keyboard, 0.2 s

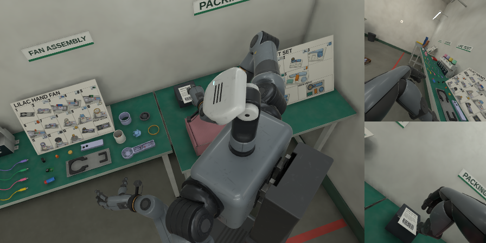R -58 1076 905, -17 82 55, -25 -57 78, 32, tips 17 23 123, 26 71 124, 6 71 125, -13 40 67. L -392 1051 440, -43 44 79, 88 1 48, 96, tips 17 13 122, 29 -106 123, 6 -107 125, -18 -107 121. Base. Camera 2004, -8 81 58, 99 10 0

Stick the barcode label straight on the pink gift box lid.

R> a2 f32 w7
